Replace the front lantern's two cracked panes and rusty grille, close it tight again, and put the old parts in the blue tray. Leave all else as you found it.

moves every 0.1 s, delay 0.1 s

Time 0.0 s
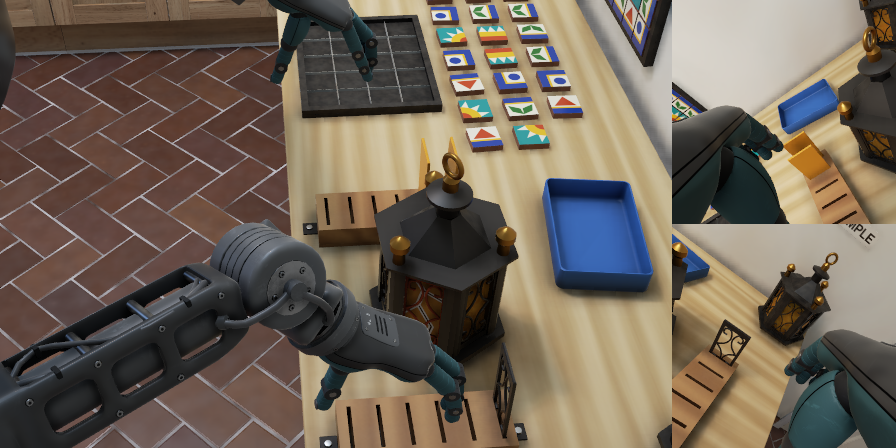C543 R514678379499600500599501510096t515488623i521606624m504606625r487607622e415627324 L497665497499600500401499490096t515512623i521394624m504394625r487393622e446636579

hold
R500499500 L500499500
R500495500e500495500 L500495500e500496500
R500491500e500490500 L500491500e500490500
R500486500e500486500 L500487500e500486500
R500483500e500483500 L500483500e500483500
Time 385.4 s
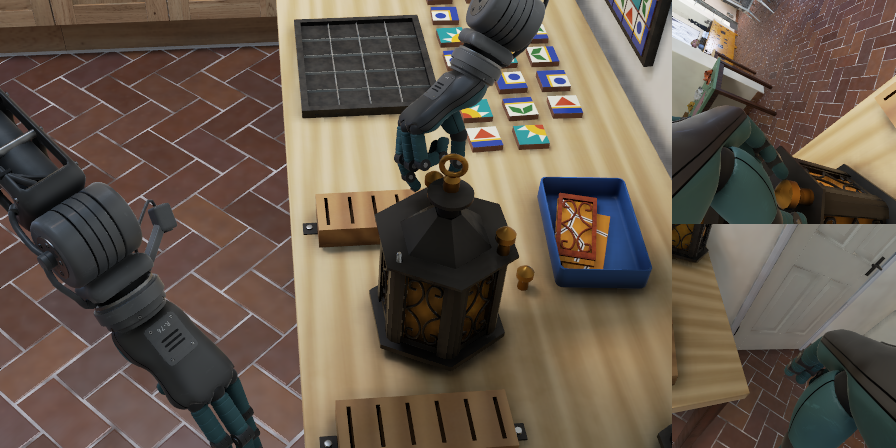C543 R470685379500600500578500437096t515488623i521606624m504606625r487607622e387603447 L533688473512593465595500531022t515479624i515428625m506457574r490460566e585580550

L501499499508500503500
L501499496511499504500i500503500
L501499497514499505500t500496500i500503500
L501499497515500505500t500496500i500503500
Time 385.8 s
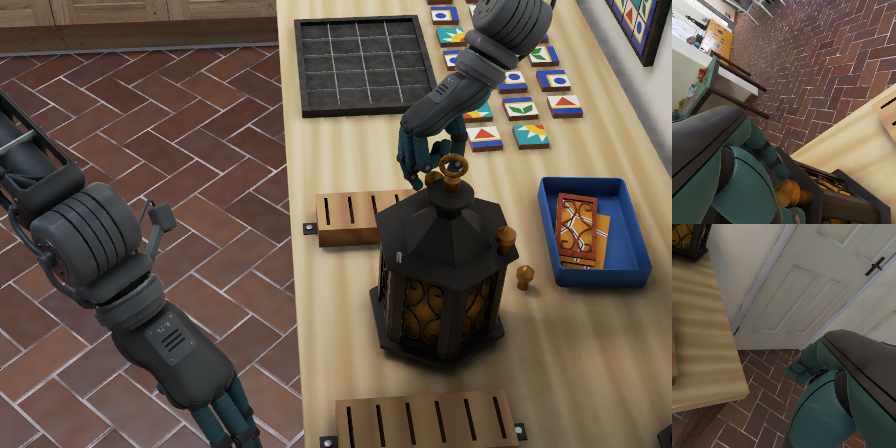C543 R470685379500600500578500437096t515488623i521606624m504606625r487607622e387603447 L533687473509596475595500532016t515475624i516431625m506457574r490460566e585581548

L501499497514500505500i500503500
L500500498512500504500t500496500i500503500
L500500499510500503500t500501500i500504500
L500500499506500502500t500501500
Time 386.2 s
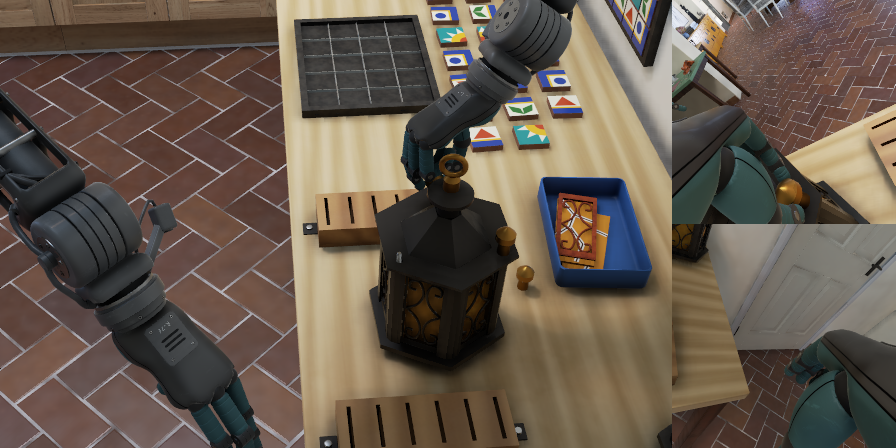C543 R470685379500600500578500437096t515488623i521606624m504606625r487607622e387603447 L533687473501600497595500532011t515472625i516434625m506457574r490460566e586586543

Lt500495499i500503499
L500500500t501483496i501511497m500500498r500500498
L500500500500502500500t503475492i503519493m500500497r500500497
L500500500500514500500t503475491i503522492m500500497
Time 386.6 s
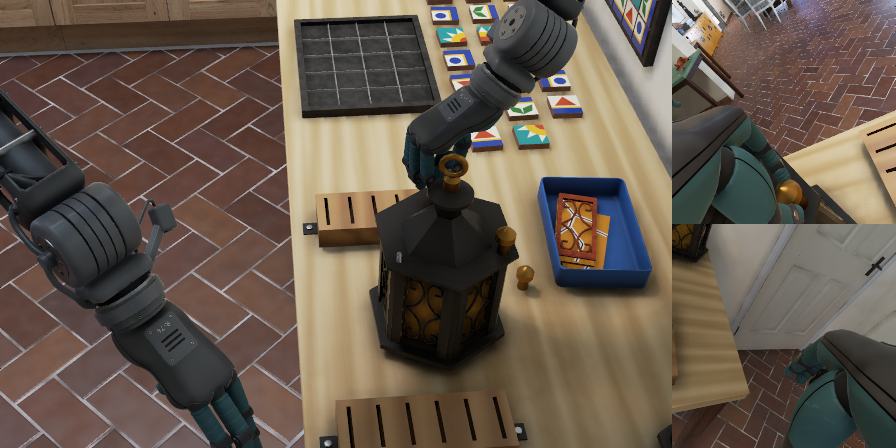C543 R470685379500600500578500437096t515488623i521606624m504606625r487607622e387603447 L533687473500600500595500532010t515471624i516436625m506457573r490460565e586586542

L499500500500527500500t503475491i504523492m500500497r500500497
L499500500500534500500i504523491m500500497r500500497
L499500500500533500500t500476491m500500497
L499500501500521500500t498475491m500500497r500500497
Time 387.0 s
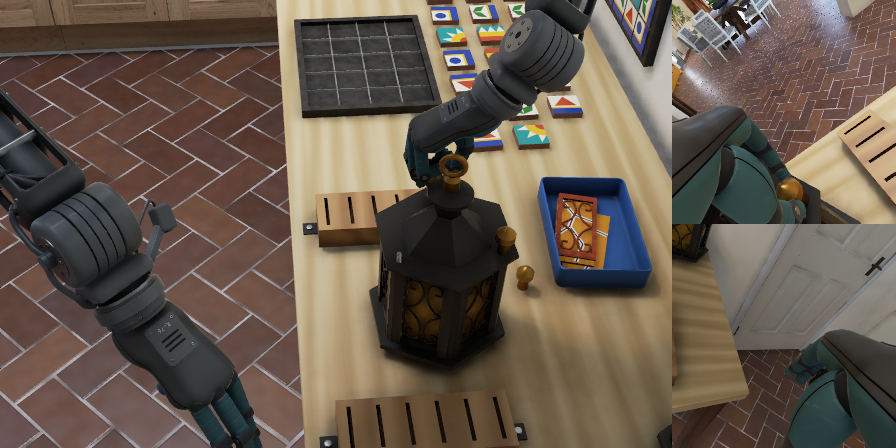C543 R470685379500600500578500437096t515488623i521606624m504606625r487607622e387603447 L533687472500600500600500499008t518470624i517436625m506456569r490460561e587590536

hold
Lm500500497r500499497
hold
hold
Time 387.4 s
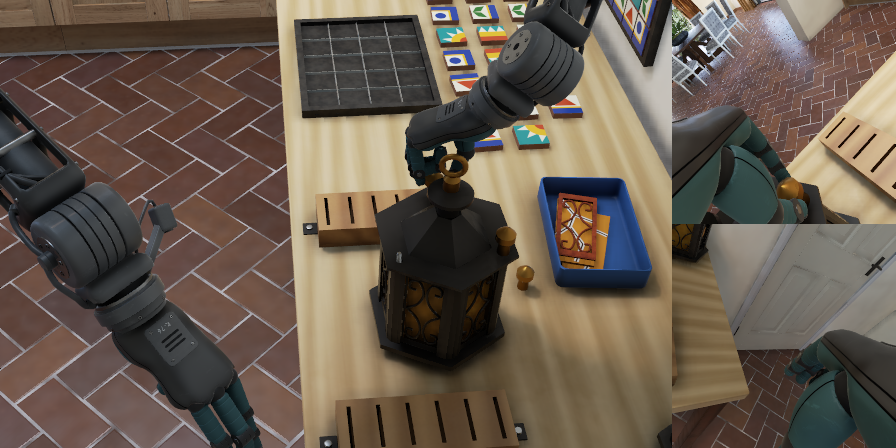C543 R470685379500600500578500437096t515488623i521606624m504606625r487607622e387603447 L533687472500600499598500481008t519470624i516436625m506456565r490459558e587592532

Lt497487496i501512496
Lt500501500i500501500m500500501r500501501
Lt500502500i500498500
L500499501t500504500i501496500
L500493500t499511500i501489500m500500502r500500502
